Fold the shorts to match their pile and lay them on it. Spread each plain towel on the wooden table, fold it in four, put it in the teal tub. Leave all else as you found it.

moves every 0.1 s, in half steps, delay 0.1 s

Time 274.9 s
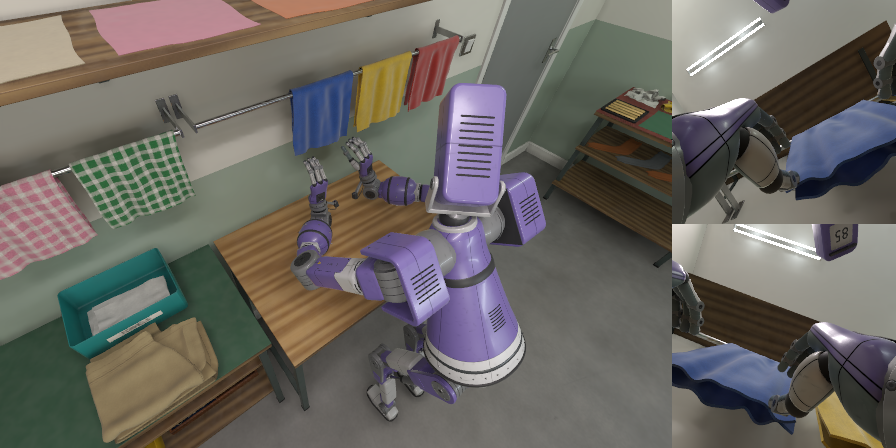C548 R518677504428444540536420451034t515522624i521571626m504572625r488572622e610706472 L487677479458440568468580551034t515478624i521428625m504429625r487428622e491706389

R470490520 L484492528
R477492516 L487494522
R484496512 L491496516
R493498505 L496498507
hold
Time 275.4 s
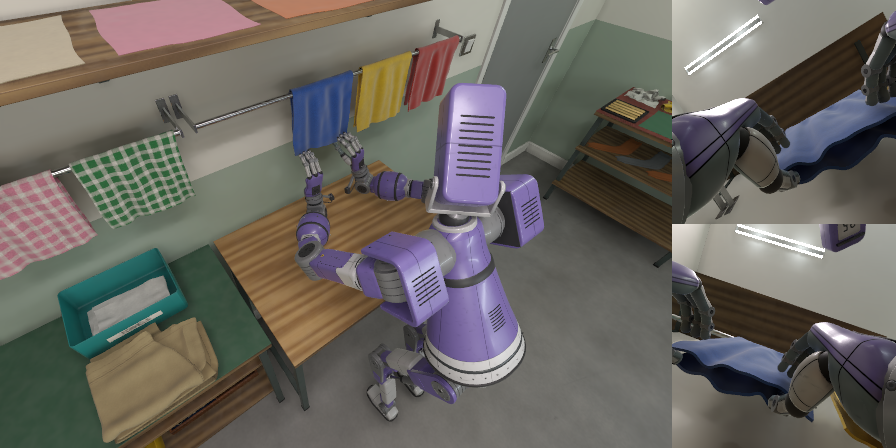C548 R510675508427444538536420451034t515522624i521571626m504572625r488572622e600703472 L483675486457440567468580551034t515478624i521428625m504429625r487428622e493703395

hold
R500496500 L500496500
R497492501 L499490502
R496484500501498498500 L496484502
R494480499 L496480502
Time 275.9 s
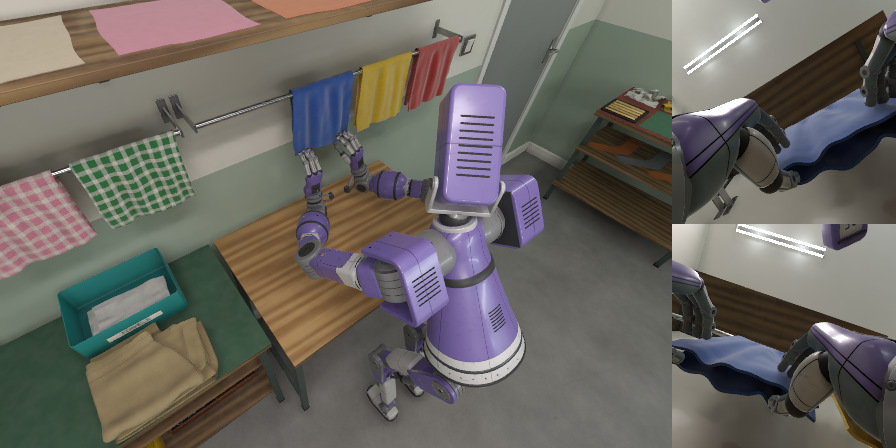C548 R510674508427444539535420451034t515522624i521571626m504572625r488572622e600702472 L482674486457440568468580551034t515478624i521428625m504429625r487428622e493703395

R495478501 L495476504
R494474503 L495474504501502498500
R494472506 L494472506
R496474507 L494472506500500500500
R500480507 L495478504
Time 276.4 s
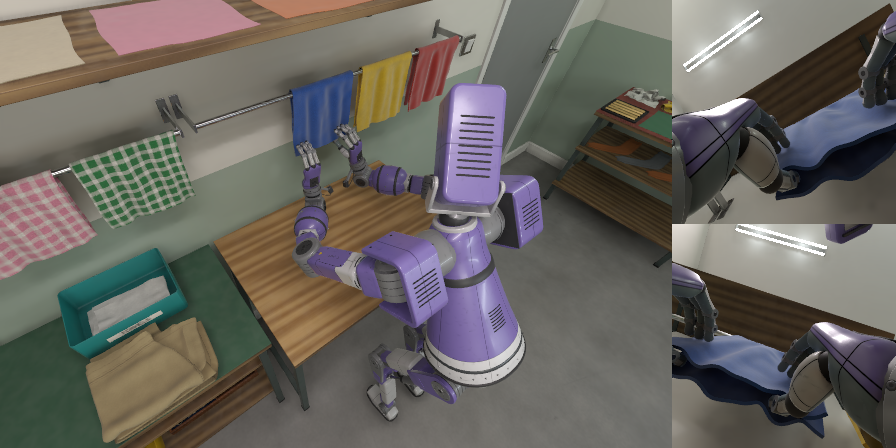C548 R508667509426444538535420451034t515522624i521571626m504572625r488572622e600700474 L481667488457440568469580551034t515478624i521428625m504429625r487428622e491700396

R507486508 L497486501
R518492513 L499492497
R525494517 L498494496
R524498514
R520498509 L499498497
